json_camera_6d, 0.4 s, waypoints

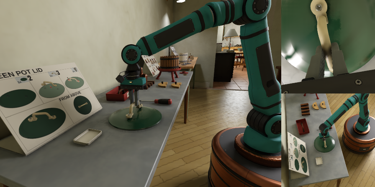R -29 45 716, 5 96 29, -93 -6 37, 13. Camera 319, -5 -96 -28
{"arm": {"position": [-0.029, 0.045, 0.716], "rotation": [-0.368, 0.286, -0.885, -0.928, -0.057, 0.367], "gripper": 0.013}}

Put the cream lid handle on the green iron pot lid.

{"arm": {"position": [-0.029, 0.051, 0.719], "rotation": [-0.368, 0.286, -0.885, -0.928, -0.057, 0.367], "gripper": 0.000}}
